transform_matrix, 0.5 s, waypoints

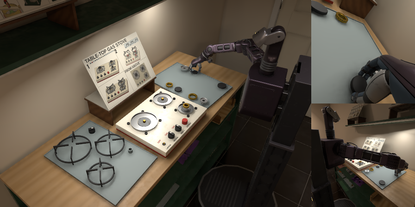R 520 -451 825, 0 0 -100, 94 34 0, 34, tips 12 14 104, 20 61 105, 5 61 105, -9 34 55, -18 33 50. Base. Camera 34 1134 1873, 35 -69 -64, -89 -45 0
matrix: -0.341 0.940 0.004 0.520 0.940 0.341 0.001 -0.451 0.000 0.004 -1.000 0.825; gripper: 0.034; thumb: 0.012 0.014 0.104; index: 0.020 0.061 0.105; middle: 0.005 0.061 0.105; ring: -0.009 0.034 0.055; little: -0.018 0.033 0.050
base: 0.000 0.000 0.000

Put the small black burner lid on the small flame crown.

matrix: -0.340 0.940 0.004 0.519 0.940 0.340 0.001 -0.447 0.000 0.004 -1.000 0.837; gripper: 0.018; thumb: 0.014 0.031 0.101; index: 0.019 0.053 0.104; middle: 0.005 0.052 0.103; ring: -0.009 0.034 0.051; little: -0.017 0.033 0.046
